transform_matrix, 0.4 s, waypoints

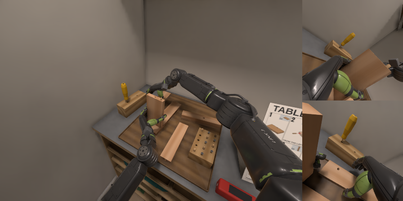R 676 -170 65, 1 10 -100, 72 69 7, 76, tips 15 1 125, 21 91 126, 4 93 125, -12 94 122, -28 95 107. L 542 -142 99, 64 -77 1, -77 -64 0, 86, tips 16 6 124, 22 -103 125, 4 -88 127, -12 -92 123, -28 -96 106. Base. Head -13 38. Camera 107 -21 522, 77 -17 -61, -22 -98 0
right matrix: -0.697 0.717 0.008 0.676 0.714 0.694 0.096 -0.170 0.064 0.073 -0.995 0.065; gripper: 0.076; thumb: 0.015 0.001 0.125; index: 0.021 0.091 0.126; middle: 0.004 0.093 0.125; ring: -0.012 0.094 0.122; little: -0.028 0.095 0.107
left matrix: -0.008 -0.768 0.641 0.542 0.004 -0.641 -0.768 -0.142 1.000 -0.003 0.008 0.099; gripper: 0.086; thumb: 0.016 0.006 0.124; index: 0.022 -0.103 0.125; middle: 0.004 -0.088 0.127; ring: -0.012 -0.092 0.123; little: -0.028 -0.096 0.106
base: 0.000 0.000 0.000
head: -0.222 0.659

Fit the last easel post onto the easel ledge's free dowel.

right matrix: -0.698 0.716 0.008 0.676 0.713 0.694 0.096 -0.168 0.064 0.073 -0.995 0.054; gripper: 0.067; thumb: 0.015 0.004 0.125; index: 0.021 0.089 0.126; middle: 0.004 0.088 0.125; ring: -0.012 0.090 0.122; little: -0.028 0.091 0.109
left matrix: -0.007 -0.768 0.641 0.542 0.006 -0.641 -0.768 -0.142 1.000 -0.002 0.009 0.099; gripper: 0.071; thumb: 0.014 -0.048 0.121; index: 0.022 -0.079 0.129; middle: 0.004 -0.076 0.125; ring: -0.012 -0.085 0.123; little: -0.029 -0.093 0.108
base: 0.000 0.000 0.001
